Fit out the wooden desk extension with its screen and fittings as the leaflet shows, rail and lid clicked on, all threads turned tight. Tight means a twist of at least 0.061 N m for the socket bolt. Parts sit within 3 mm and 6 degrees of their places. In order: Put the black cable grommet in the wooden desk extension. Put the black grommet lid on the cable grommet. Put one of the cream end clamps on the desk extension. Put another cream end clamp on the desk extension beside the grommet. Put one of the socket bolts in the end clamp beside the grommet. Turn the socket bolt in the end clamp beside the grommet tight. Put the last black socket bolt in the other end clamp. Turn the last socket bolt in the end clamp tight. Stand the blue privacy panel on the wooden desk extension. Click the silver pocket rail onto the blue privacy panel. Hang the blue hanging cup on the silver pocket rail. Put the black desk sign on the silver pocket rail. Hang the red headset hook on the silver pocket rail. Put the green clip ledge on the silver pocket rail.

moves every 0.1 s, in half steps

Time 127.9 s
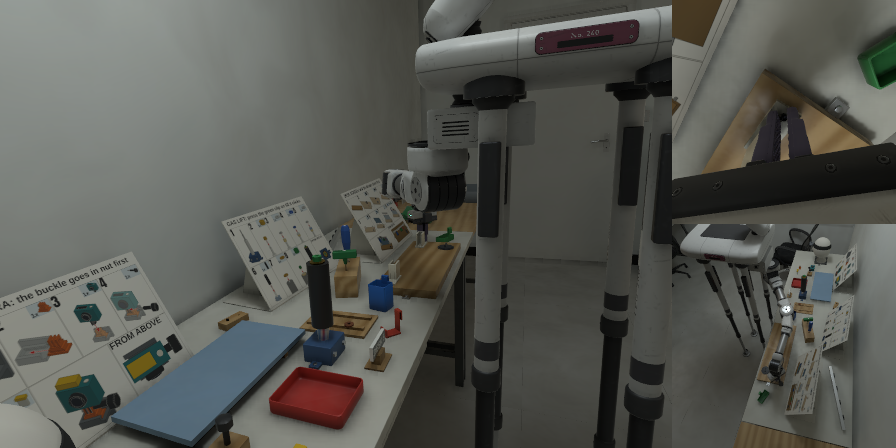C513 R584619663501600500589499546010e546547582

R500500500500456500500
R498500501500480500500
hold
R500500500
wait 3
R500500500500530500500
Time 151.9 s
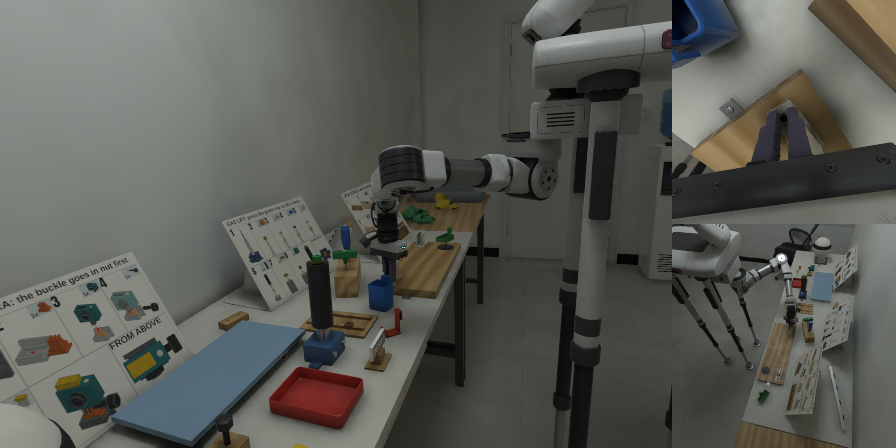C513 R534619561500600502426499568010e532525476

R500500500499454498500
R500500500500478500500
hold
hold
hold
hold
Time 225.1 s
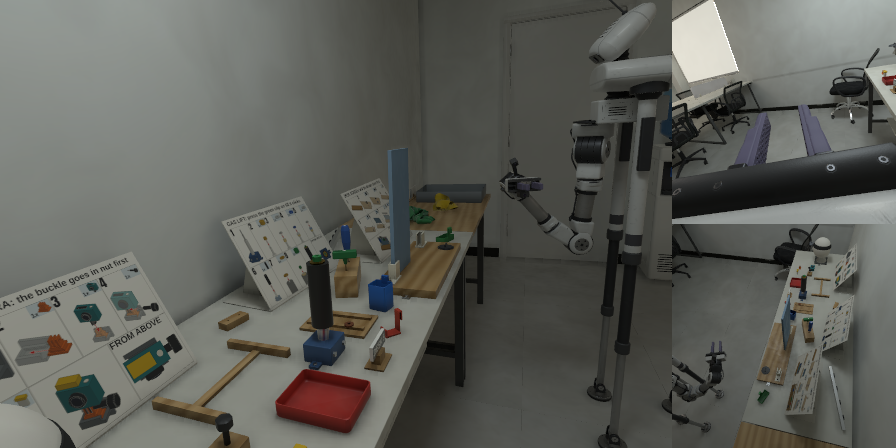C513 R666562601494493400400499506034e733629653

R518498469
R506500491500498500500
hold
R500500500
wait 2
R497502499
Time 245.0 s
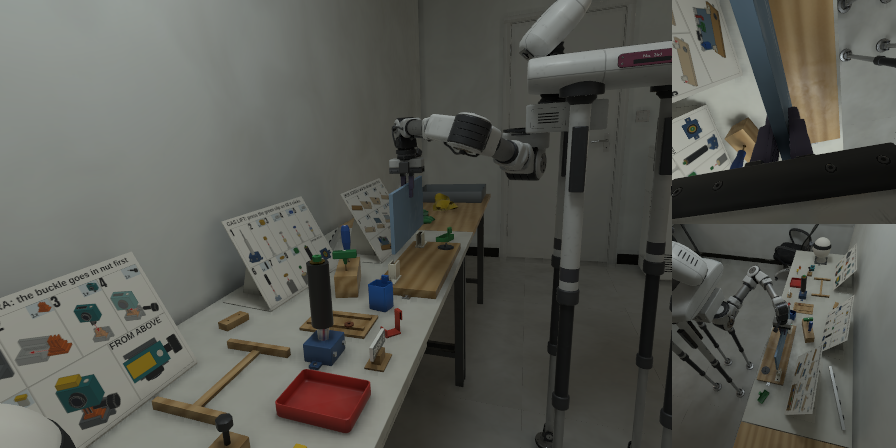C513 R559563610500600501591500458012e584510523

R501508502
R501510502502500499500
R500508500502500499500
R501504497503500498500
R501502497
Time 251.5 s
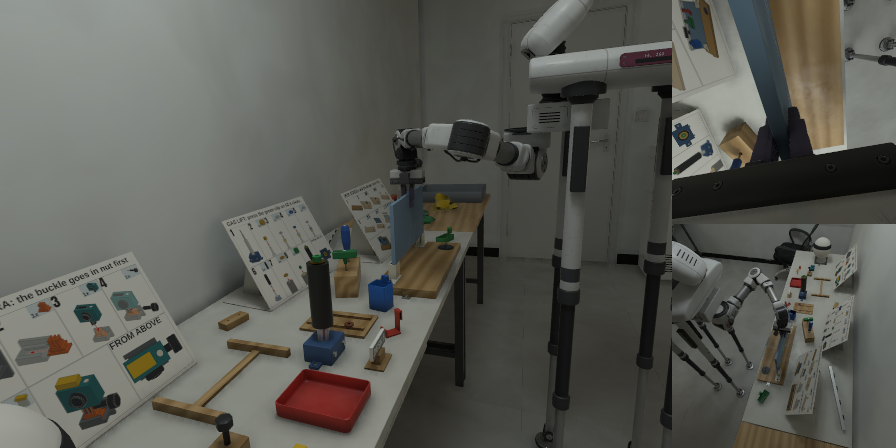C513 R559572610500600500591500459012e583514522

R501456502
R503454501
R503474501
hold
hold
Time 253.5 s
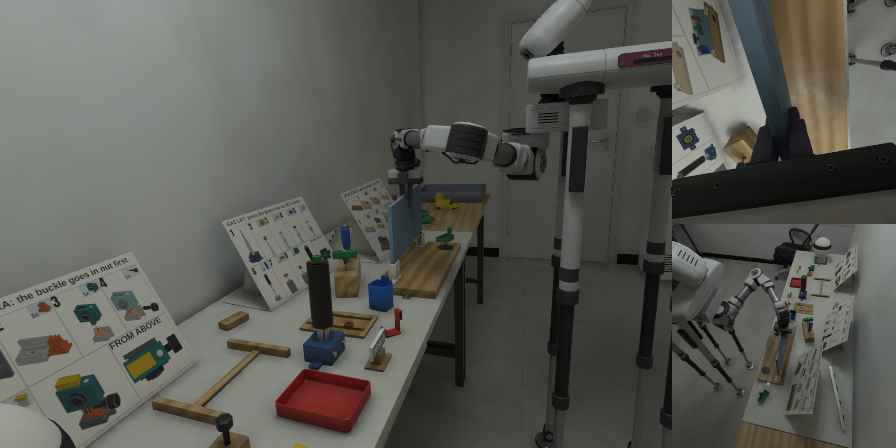C513 R558572612501600503591501458012e582515522

R498500494
R499502498496500501500
R501504502494500502500
R501506502494500502500
R501508502495500503500
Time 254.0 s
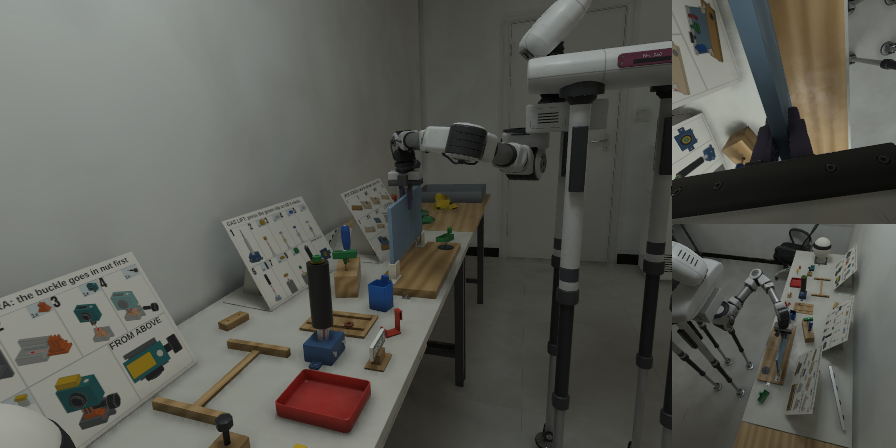C513 R558574612501600502591500458012e581515523

R500510500
R501512502497500502500
R503514505
R502516503
R501516502498500501500
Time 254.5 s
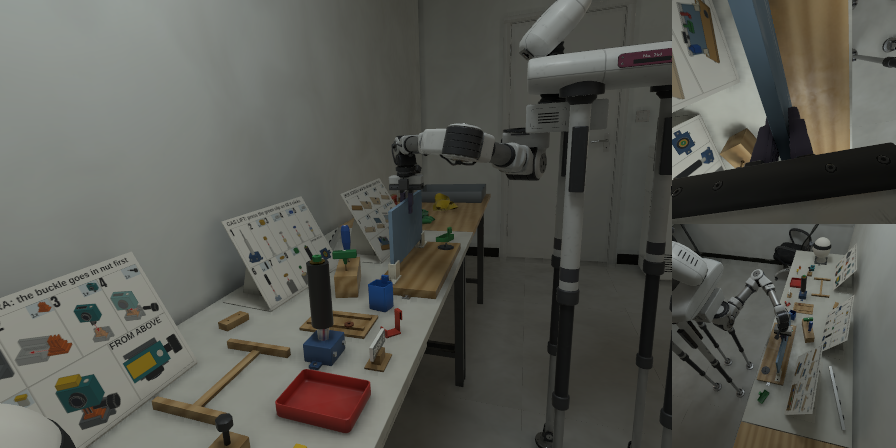C513 R558577613500600500591501458012e580516524

R500510500
hold
hold
hold
R500508500
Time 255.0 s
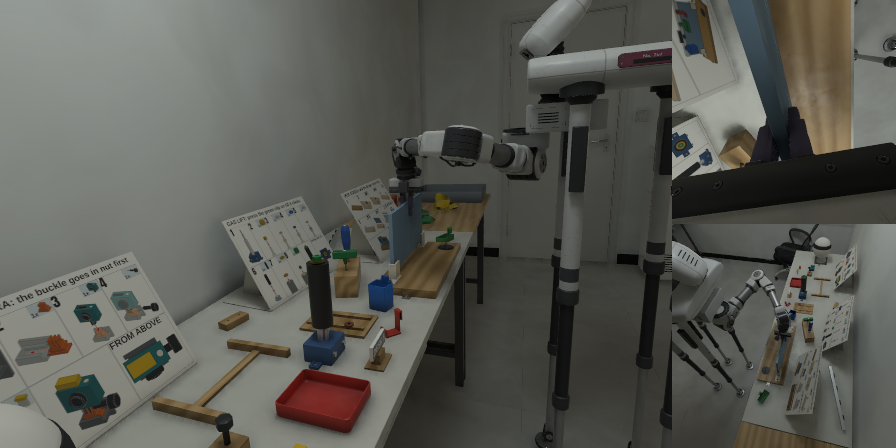C513 R558580613499600500591500458012e579517524

R500522500
R500526500499500498500
R500520500
R503510501
hold
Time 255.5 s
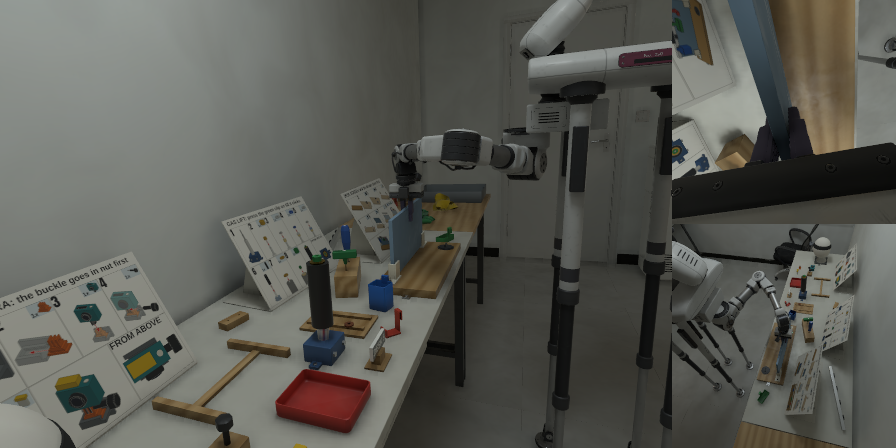C513 R558584613500600500591500458012e579519525

hold
hold
R502502499
R502502499498500501516
hold
R500502500
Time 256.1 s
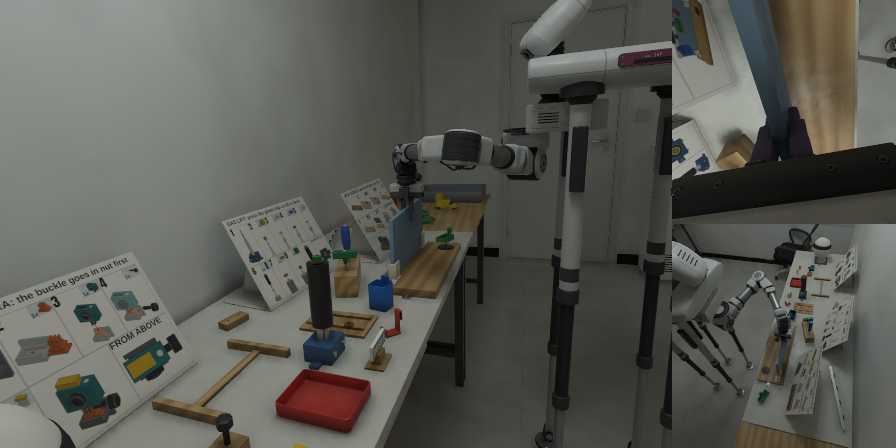C513 R558584613499600500591501458014e579519524

hold
hold
R500498500500500500500
R500494500
R500476500
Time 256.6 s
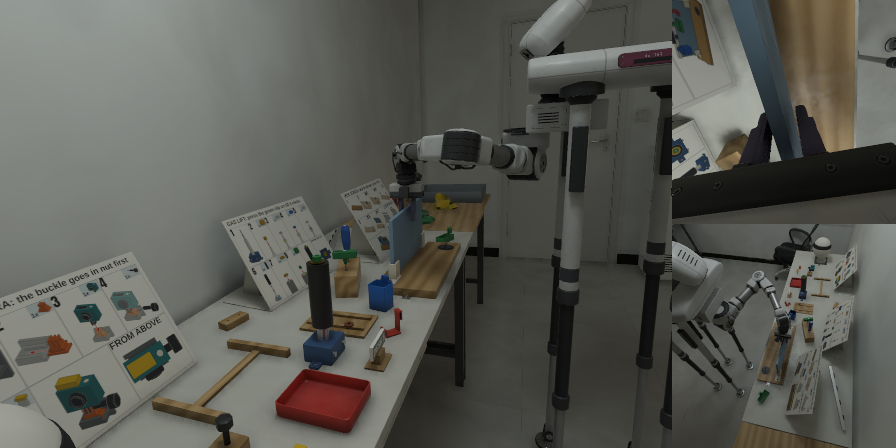C513 R558584613499600500591500458028e579519525

R499452498
R493426497500498500500
R486410497500496500500
R471408493500494500500
R459414489500494500500
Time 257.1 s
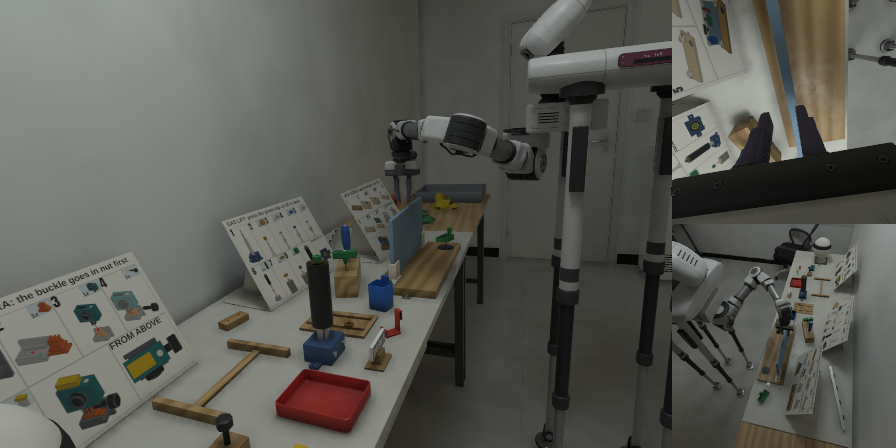C513 R554562612499600500592501461028e582510525

R458430487499494498500
R464448490
R479472495500498500500
hold
hold
hold
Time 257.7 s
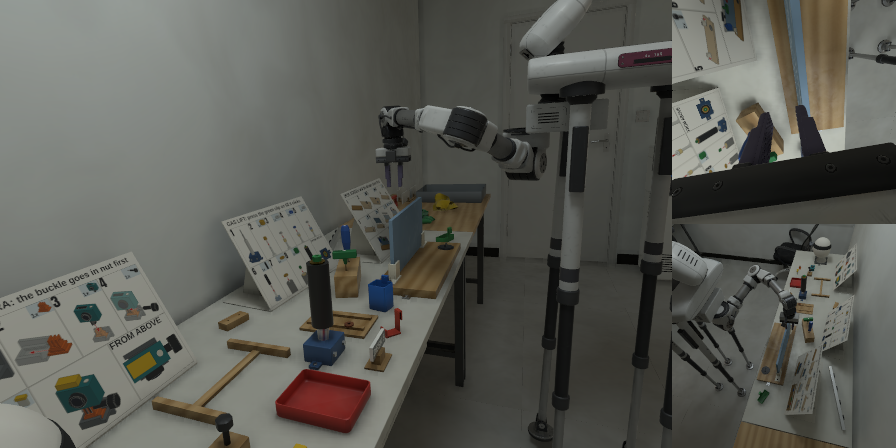C513 R548553610500600500593500463028e582506526

hold
hold
B507500500
B518500500
B531500500
B543500501
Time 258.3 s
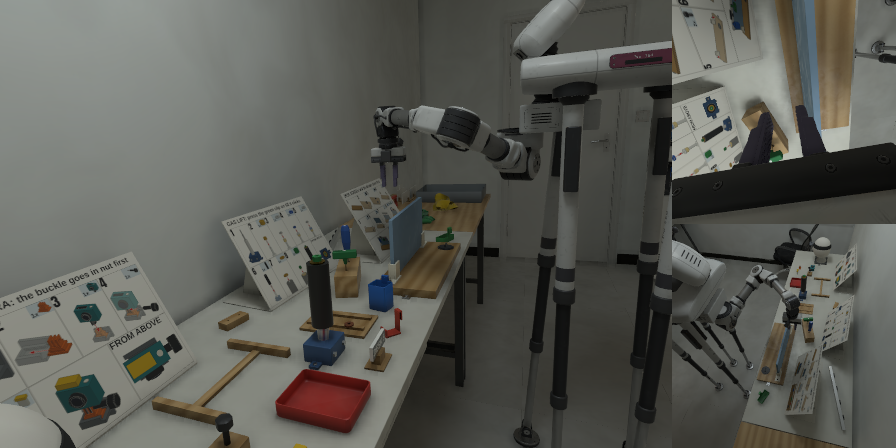C513 R544553612499600500593501463028e576506529

B553500501
B559500501
B563500500
B564500500
B562500501
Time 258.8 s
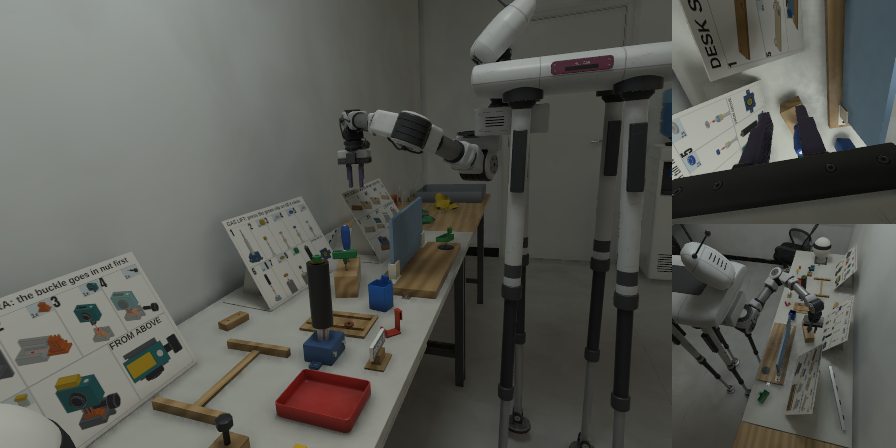C513 R513553626500600500593500464028e547506542

B558500501
B551500501
B541500500
B529500500
B517500500
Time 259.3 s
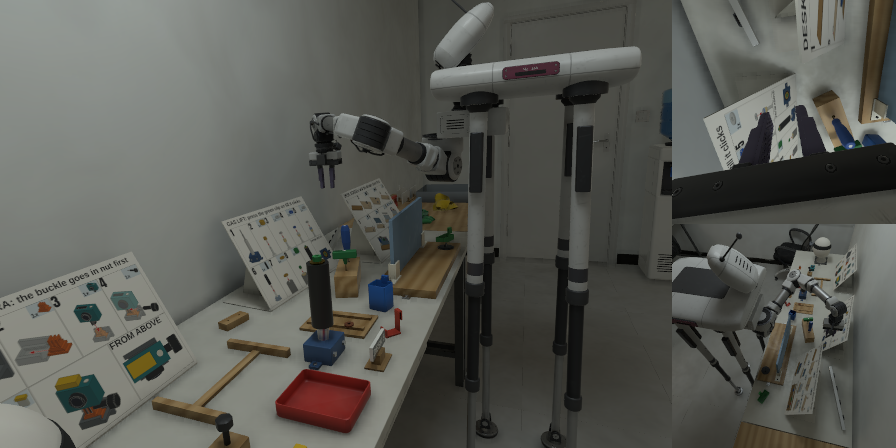C513 R489553636500600500593500464028e524506553

hold
hold
hold
hold
hold
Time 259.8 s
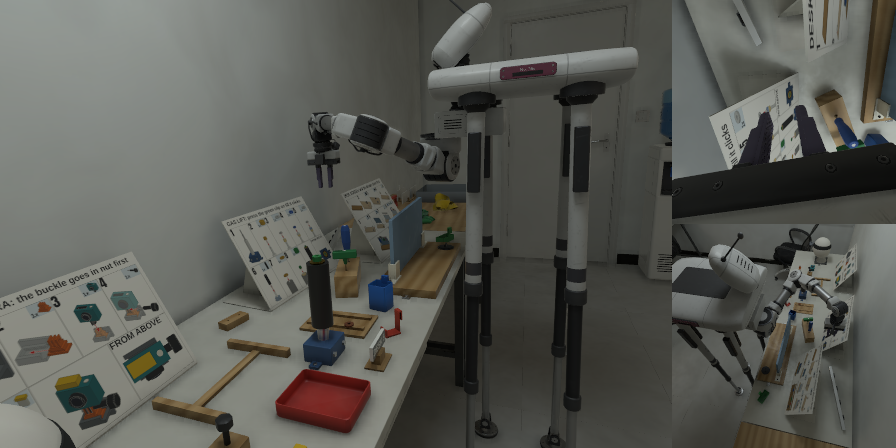C513 R489553637500600500593500464028e523506553

hold
hold
R502492528
R501484559500498500518
R504480589500496500500
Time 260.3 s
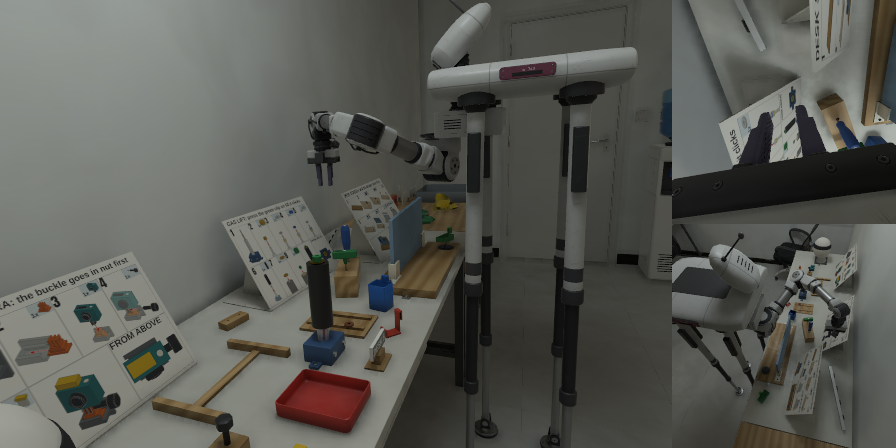C513 R489551643500600500593500464028e520504558

R504480606500494500500e448490588
R505484615500494500500e442508600
R505494618500494500500e450506604
R506506619500492500500
R506518616501492502500
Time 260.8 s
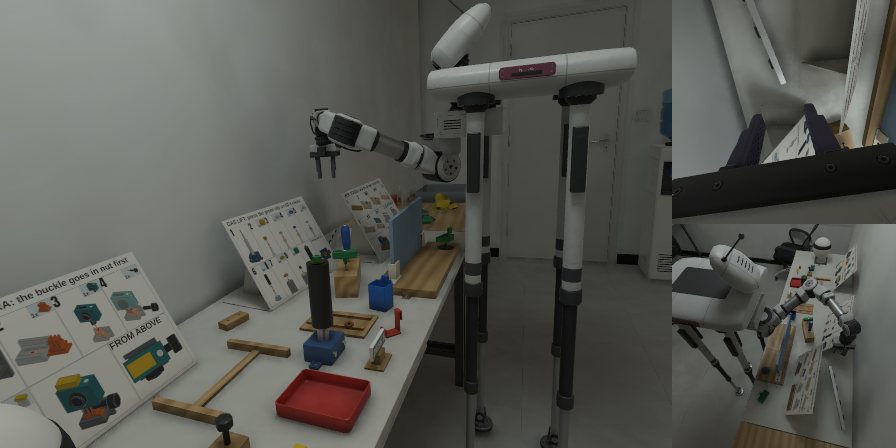C513 R490549673501600499595499470046e507503585

R506542605503492501500
R504566592503494501500
R501588577501494502500
R502600564501492502500
R503608551502492499500
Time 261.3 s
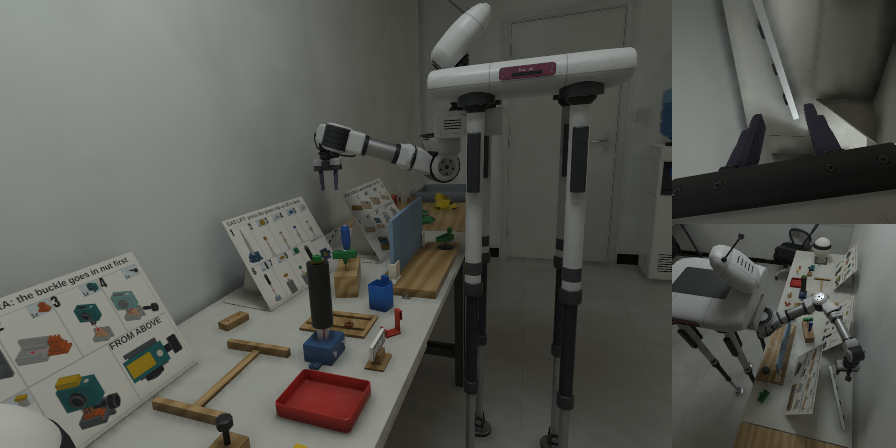C513 R492564695500600500597500476046e501510606

R502612542502494499500
R500614536501494502500
R501614533501494502500
R502616528503494501500
R502614521503494501500
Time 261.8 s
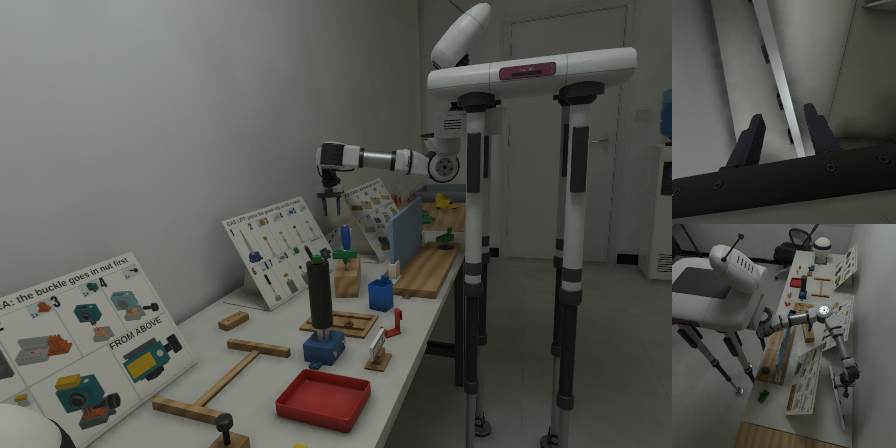C513 R493598707501600501598499483046e498526617

R500596510
R499572503
R499540498500500500500
hold
R500500500
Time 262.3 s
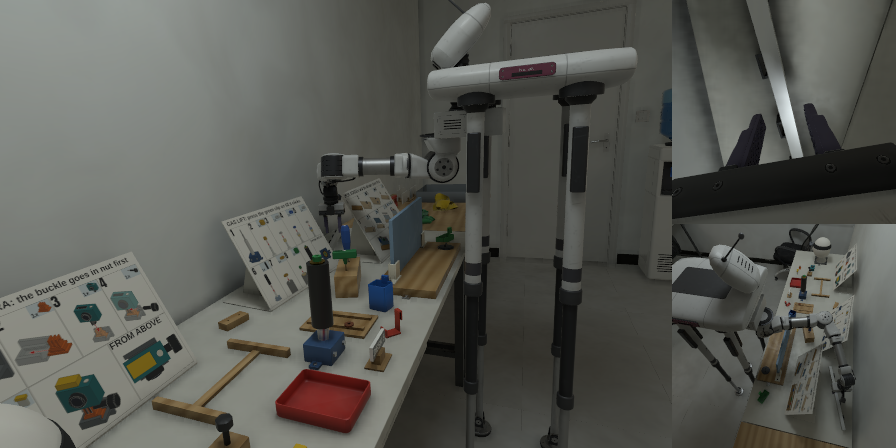C513 R492614709501600501599499484046e497534620

hold
R500502500
R501514504
R502528511
R503538512
R501542509
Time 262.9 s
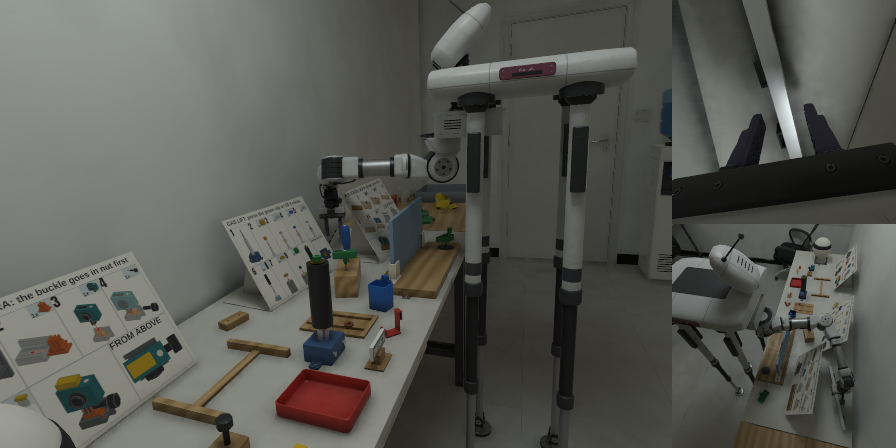C513 R493619710501600501599499484046e497537622

R501536504
R501528502
R500514500
R500504500
hold
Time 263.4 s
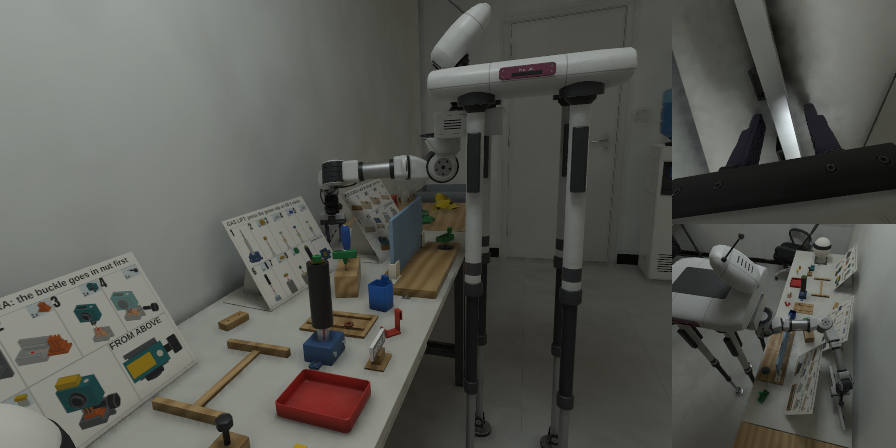C513 R493625711501600501599499484046e498540623

R500500500500500500460
R500500500500500500460
R500500500500500500460
hold
R500500500500500500460
R500500500500500500471
